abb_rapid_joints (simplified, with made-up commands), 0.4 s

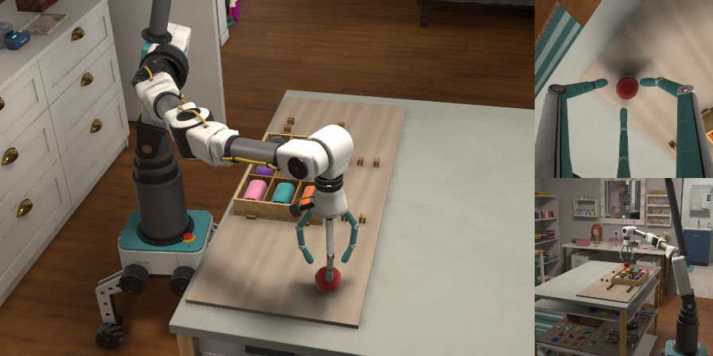R joints 125 66 -98 33 -97 101 50, 586 -727 86, 0 -6 -100, -10 99 -6, 71, tips 0 -42 199, 37 21 199, -37 21 199. Torso joints 165. Base. Camera 632 -1970 1158, -11 82 -56, 99 11 -4
MoveAbsJ [125.1,65.5,-98.0,32.8,-97.4,100.6,49.8], v10, fine, tool0;
g_MoveTo 71.3;
Set_thumb [0.0,-42.0,199.0];
Set_index [36.6,20.9,199.3];
Set_middle [-36.5,20.7,199.4];
Set_torso [165.4];
Set_base [0.0,0.0,0.0];

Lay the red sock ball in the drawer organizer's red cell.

MoveAbsJ [123.8,62.8,-97.4,25.0,-95.5,101.5,45.2], v80, fine, tool0;
g_MoveTo 71.4;
Set_thumb [0.0,-42.2,199.1];
Set_index [36.4,20.6,199.4];
Set_middle [-37.3,21.2,199.5];
Set_base [0.1,-0.1,0.0];
